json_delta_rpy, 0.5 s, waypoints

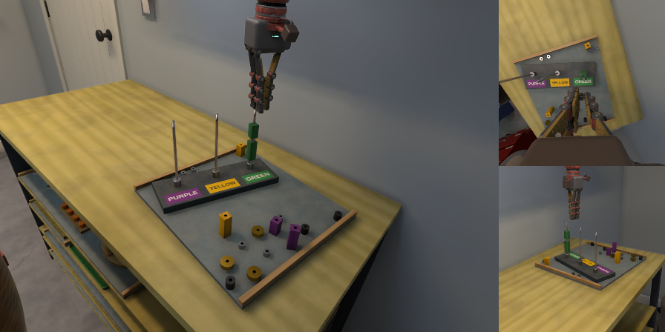R 710 -242 241, 0 0 -100, 86 -50 0, 11. Base. Camera 107 -547 496, 74 40 -54, 51 -85 8

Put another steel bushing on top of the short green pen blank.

{"arm": {"position": {"x": 22.5, "y": 25.7, "z": -3.1}, "rotation": {"roll": 0.2, "pitch": 0.0, "yaw": 0.0}, "grip": 0.06}, "base": {"forward": 0.1, "left": 0.0, "turn_left": 0.0}}
